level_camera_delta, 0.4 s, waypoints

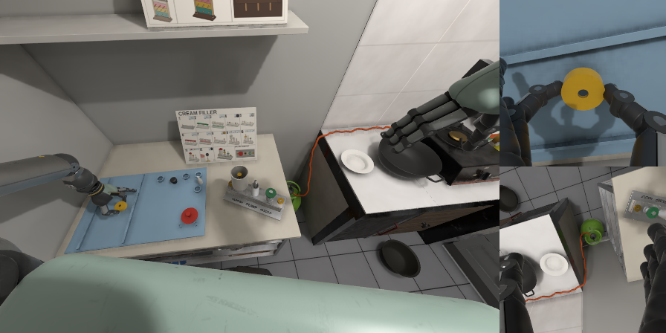R 377 243 246, 0 100 0, -99 0 10, 126, tips 0 -75 145, 23 74 147, 0 74 147, -23 74 147. L -604 730 319, 1 100 0, -13 0 -99, 39, tips 0 30 145, 23 -82 143, 0 -27 146, -23 -84 142. Base. Camera 1603, 0 80 60, 100 0 0

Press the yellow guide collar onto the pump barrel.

R501500500500500500500t500500500i500500500m500500500r500500500 L591465509500508500486t500487496i500503502m500519494r500506502 B500499500
